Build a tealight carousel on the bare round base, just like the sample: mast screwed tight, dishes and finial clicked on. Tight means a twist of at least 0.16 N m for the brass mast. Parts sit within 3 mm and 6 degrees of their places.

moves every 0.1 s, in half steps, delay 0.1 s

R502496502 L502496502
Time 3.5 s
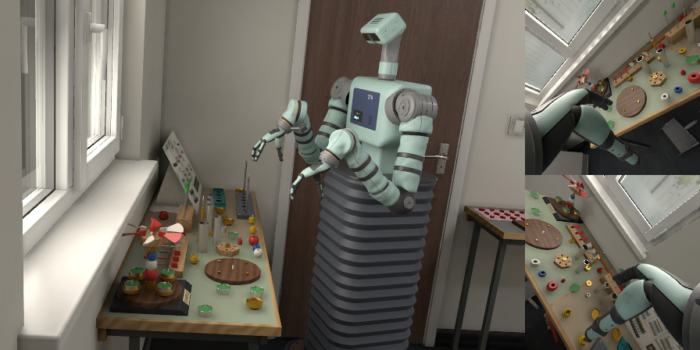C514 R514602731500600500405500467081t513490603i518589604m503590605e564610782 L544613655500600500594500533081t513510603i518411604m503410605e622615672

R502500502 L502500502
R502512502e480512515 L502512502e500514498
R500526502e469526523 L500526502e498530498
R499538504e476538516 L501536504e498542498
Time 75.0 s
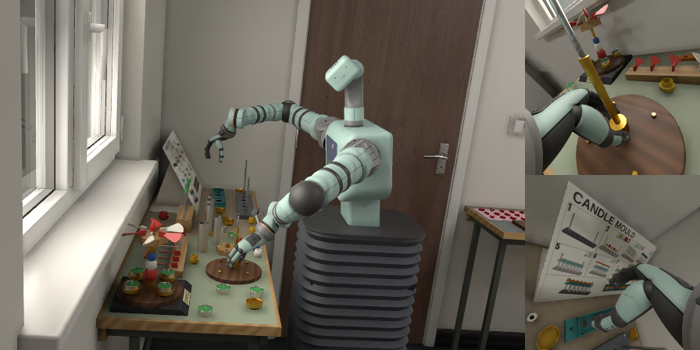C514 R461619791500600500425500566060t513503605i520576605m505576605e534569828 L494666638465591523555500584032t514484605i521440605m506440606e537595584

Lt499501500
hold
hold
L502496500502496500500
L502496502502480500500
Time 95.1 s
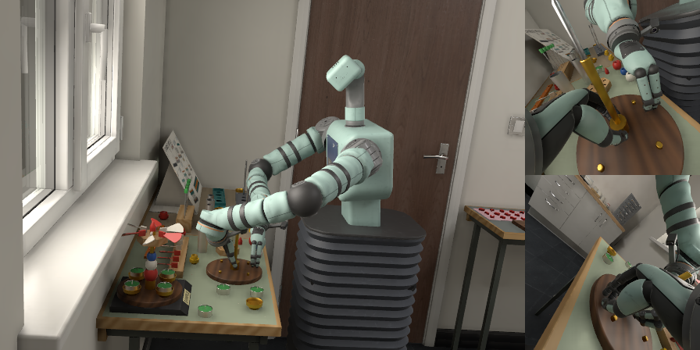C514 R510668645495597474483474405003t513532603i520548605m505548605e509618751 L493666639542591507517499402025t513481605i520443606m505443605e535596586

Rt498477504 Lt501493499i500504499m500502500
Rt498478504 Lt502480495i499510497m500506497
Rt498479504 Lt502474492i498513496m499509496
L500500500502492500500t502476492m499509496
Rt498479504 L500498498502482500500t502476492i498514496m499510496
Rt498480504 L500498498500468500500t503475491i498514495m500511495
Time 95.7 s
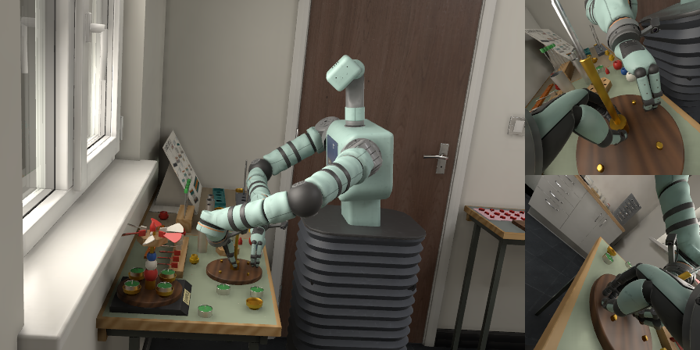C514 R510667645495596474483474405002t513533603i520548605m505548605e509618751 L493666639542591507518500402021t512479604i520445606m505446605e536596585

L500500498500456500500t504477492
Rt499479503 L501500496500448500500t506476492e538480472
L501500496500444500500t508473490i497516494m499513494
Rt499478503 L501500496500444500500t511470489i497517494m499516493
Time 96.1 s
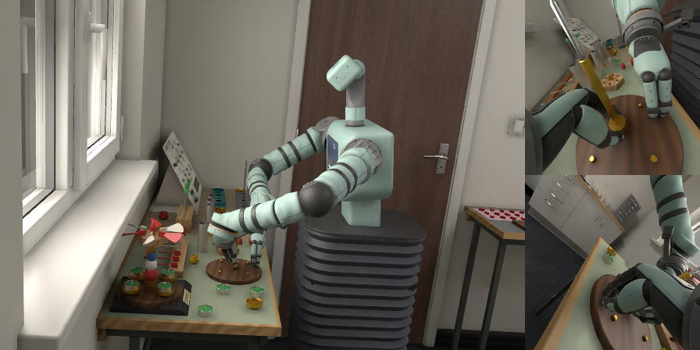C514 R510667645495596474484474405001t513534604i520548605m505548605e509618751 L493666639537591520549499413020t507478604i520446606m506445605e543593580

L502500498500444500500t513469488i497518493
L504500497502446500500t514470488
Rt499478503 L506502499502454500500t515471488
L504502501500464500500t517471488i496519492m498515493
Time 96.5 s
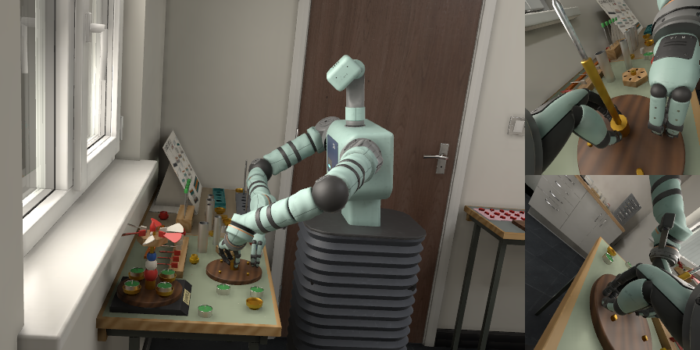C514 R510667645495597474484474405002t513533604i520548605m505548605e509618751 L492665638526591533580499440017t504475603i521446606m506446605e551588575

Rt499478503 L505502503500472500500
Rt499478503 L503504506500478500500e473462510
L503504506500482500500t519472488i496520492e453444520
L508502513504486497500e440440532
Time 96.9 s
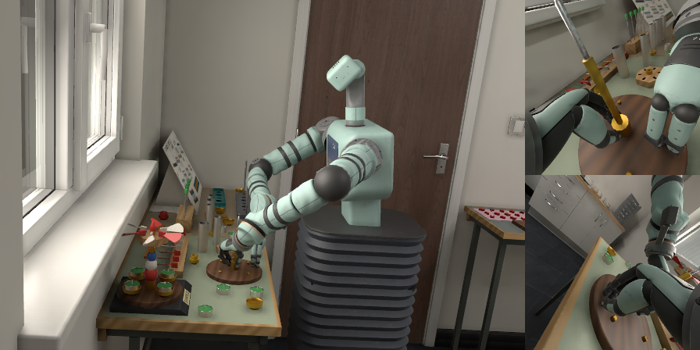C514 R510667645495597474484474405003t513532604i520548605m505548605e509618751 L492665638517591538592500460014t504474603i520446606m505449604e549580575

L508502513504486497500e434440543
L504502501500482500500t511474489i497517493m500512493e440446544
L504500497498480500500e459462533
Rt497481503 L504500499498476498500e473480523
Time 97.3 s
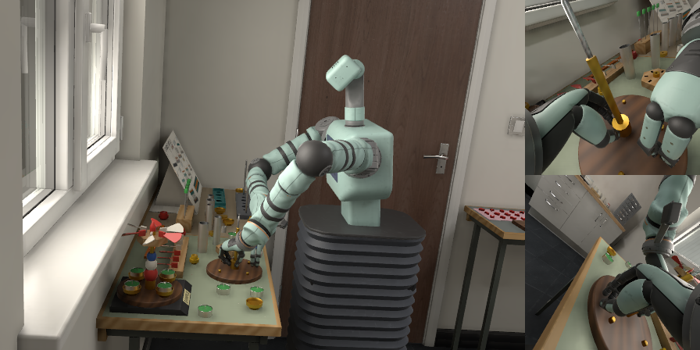C514 R509667645496597475483474405004t515531604i520548605m505548605e509618751 L492665639513590541595500470012t504472602i520446606m505449604e537567583

Rt497481503 L506500501498474498500t512479491i497520493m500511496e486488512
L506500501498472498500
Rt496481503 L508500501500466498500m499510496e487500510
Rt495482502 L511500502500458500500t509486494i495519493m499512495e498512498
